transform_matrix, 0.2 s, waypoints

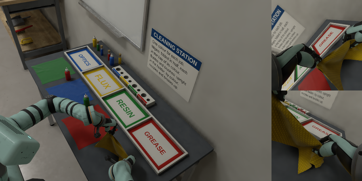R 549 -30 51, -1 41 -91, 100 4 0, 0, tips 18 44 102, 17 76 107, 4 38 106. L 545 96 160, 0 0 -100, -100 7 0, 0, tips 16 -42 101, 19 -45 106, 6 -40 102. Base. Camera 209 -465 1066, 47 56 -68, 80 -59 7
right matrix: -0.039 0.999 -0.014 0.549 0.910 0.041 0.413 -0.030 0.413 0.004 -0.911 0.051; gripper: 0.000; thumb: 0.018 0.044 0.102; index: 0.017 0.076 0.107; middle: 0.004 0.038 0.106
left matrix: -0.067 -0.998 0.002 0.545 -0.998 0.067 -0.001 0.096 0.001 -0.002 -1.000 0.160; gripper: 0.000; thumb: 0.016 -0.042 0.101; index: 0.019 -0.045 0.106; middle: 0.006 -0.040 0.102
base: 0.000 0.000 0.000

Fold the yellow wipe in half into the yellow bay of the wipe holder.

right matrix: -0.035 0.999 -0.012 0.548 0.928 0.037 0.371 -0.039 0.372 0.001 -0.928 0.070; thumb: 0.015 0.049 0.099; middle: 0.004 0.033 0.103
left matrix: -0.067 -0.998 0.002 0.544 -0.998 0.067 -0.001 0.096 0.001 -0.002 -1.000 0.160; thumb: 0.018 -0.067 0.084; index: 0.015 -0.017 0.090; middle: 0.004 -0.034 0.099
